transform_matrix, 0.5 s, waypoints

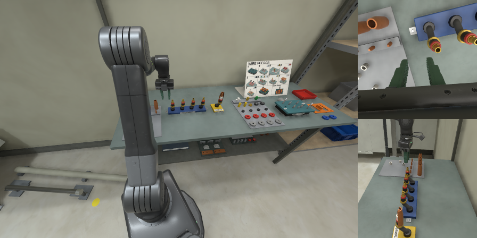R 531 -295 158, 0 0 -100, -50 -87 0, 33. Base. Camera -97 -41 620, 62 -35 -70, -49 -87 0
matrix: 0.867 -0.499 -0.002 0.531 -0.499 -0.867 -0.003 -0.295 -0.001 0.004 -1.000 0.158; gripper: 0.033
base: 0.000 0.000 0.000

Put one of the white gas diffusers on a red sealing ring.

matrix: 0.944 -0.331 -0.003 0.562 -0.331 -0.944 0.003 -0.123 -0.004 -0.002 -1.000 0.073
